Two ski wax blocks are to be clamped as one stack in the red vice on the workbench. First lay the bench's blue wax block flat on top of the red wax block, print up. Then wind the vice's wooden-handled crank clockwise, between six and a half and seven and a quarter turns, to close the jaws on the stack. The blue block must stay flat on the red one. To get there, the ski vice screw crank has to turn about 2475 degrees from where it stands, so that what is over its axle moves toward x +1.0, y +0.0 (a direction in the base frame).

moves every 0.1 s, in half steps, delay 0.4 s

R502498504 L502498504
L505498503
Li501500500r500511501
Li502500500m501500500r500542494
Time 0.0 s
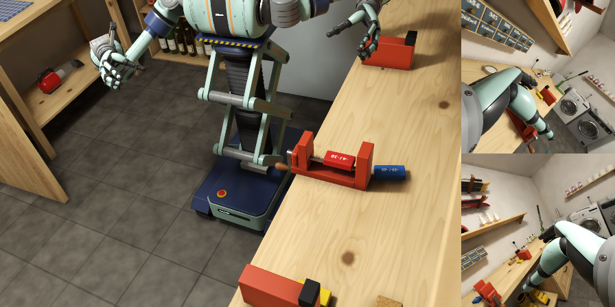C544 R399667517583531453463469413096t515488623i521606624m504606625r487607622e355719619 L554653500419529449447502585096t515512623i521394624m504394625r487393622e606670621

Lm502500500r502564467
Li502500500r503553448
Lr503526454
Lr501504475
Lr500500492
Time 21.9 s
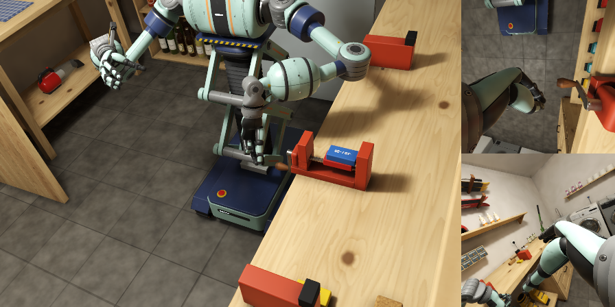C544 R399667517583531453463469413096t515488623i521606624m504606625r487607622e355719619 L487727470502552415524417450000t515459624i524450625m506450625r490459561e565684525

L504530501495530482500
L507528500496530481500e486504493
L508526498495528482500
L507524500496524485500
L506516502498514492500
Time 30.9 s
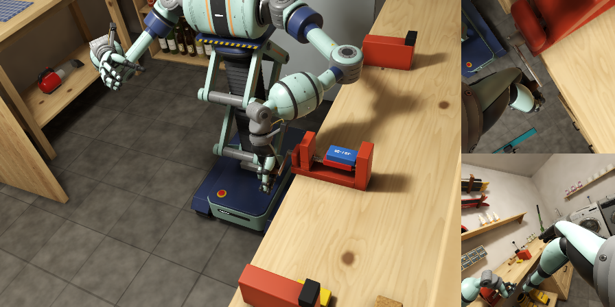C544 R399668517583531454463469413096t515488623i521606624m504606625r487607622e355720619 L491733447474551418468415457000t515451621i524450626m505462619r489457555e561684523

L541446583t502476487i494517492m498504497r500500501
L530420563t502476488r500499498
L510400531t502479489i493519491
L492394497t503481491i497524489m499503498r500499498e480478479
L471404457t503479489i498524490m500503498r500499498e454484454
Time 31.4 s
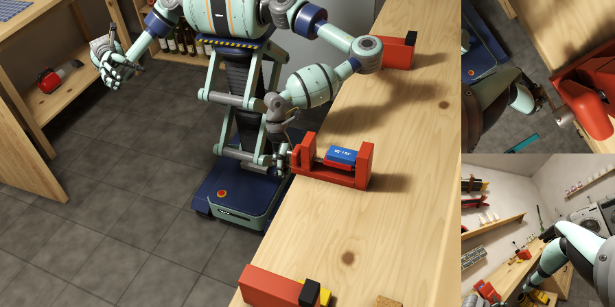C544 R399668517583531454463469413096t515488623i521606624m504606625r487607622e355720619 L503740469474549417469414459000t516453621i526450626m505462620r490459559e579684534

L460430430t503479489i494520491e433490438
L456452415i493518492e418502433
L454466411m499504498e415502436
L454500411t502490495i496509495m500497501r500500501e412508441
L454530414t501494498i496506497m501495502r500501502e414518449
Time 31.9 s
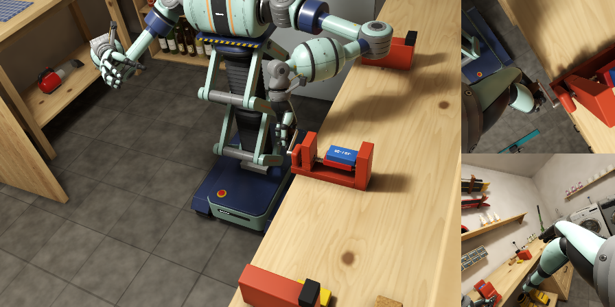C544 R399667518583531453463468413096t515488623i521606624m504606625r487607622e355719619 L506717475474549417469414459000t516449620i525450626m505462619r490457557e582676537

L463560429t503480489i494516493m499504497r500501501e425530461
L474586453t503484491i495515494m499504499r499500499
L492604490t501491495i497512495m499500502r500499498
L510608528t500499499i500506498m499495505r500499498
L530582559t499507502i501501500m499492506r500499498
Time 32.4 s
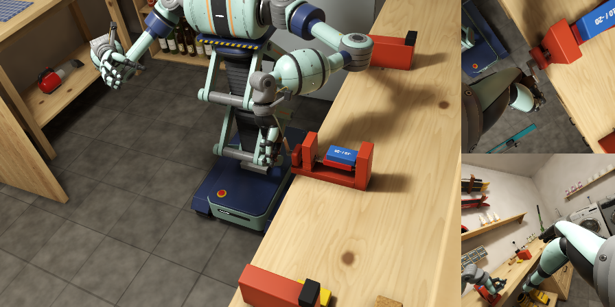C544 R399667518583531453463469413096t515488623i521606624m504606625r487607622e355720619 L494713451474550417469414459000t515448620i524450625m505461619r490457556e565677524

L543560580t499508502r500500501
L548538593i500501500r500501503
L549516598t498500500i498504499m499494504r500502505
L547482595t500488495i496510496m499499501
L543454590t502478488i493516493m498504497r500500501
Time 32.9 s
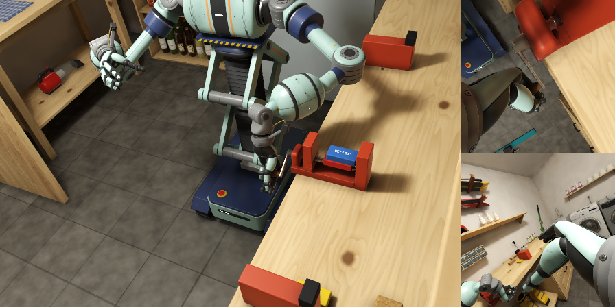C544 R399668517583531454463469413096t515488623i521606624m504606625r487607622e355720619 L493736449474551418468415458000t515450620i526451625m505462620r490456555e563685524

L532422567i492518492r500499498
L517400543
L495392504t503479489m499503498r500499498
L474398463t503478489i496522490
L463424437m500502498r500500499e438490441
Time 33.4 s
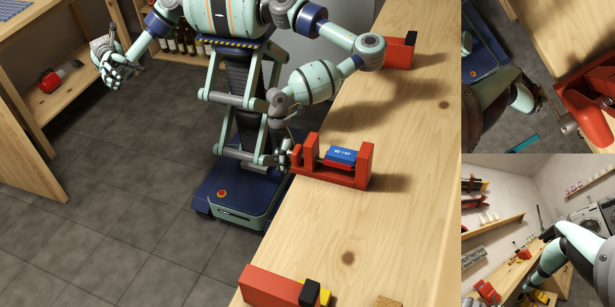C544 R399668517583531454463469413096t515488623i521606624m504606625r487607622e355720619 L505738473474550417469414458000t516452620i526449626m505463620r490458559e581683536

L458444419i495519491
L455466412
L454492411t502489495i497509495m500496501
L454526414t501499500i497503498m501493503r500501501
L461556425t503481489i493514493m499505497r500500501
